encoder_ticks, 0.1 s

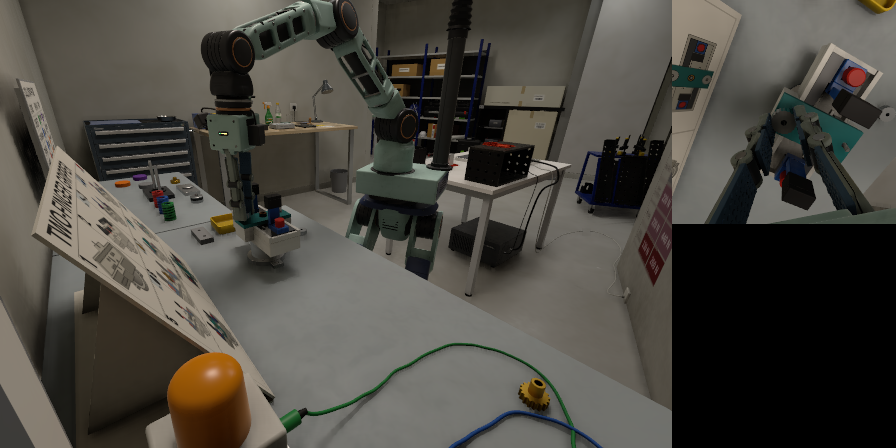R joints 25 41 22 73 -16 69 -111, 609 -130 129, 0 -1 -100, -95 -31 0, 25. Torso joints 330. Base. Camera 1062 319 349, -82 -42 -38, -46 89 1
2338,2516,2296,2877,1869,2829,785,25,330,0,0,2048

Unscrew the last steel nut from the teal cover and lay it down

2370,2531,2356,2868,1828,2846,530,0,330,0,0,2048
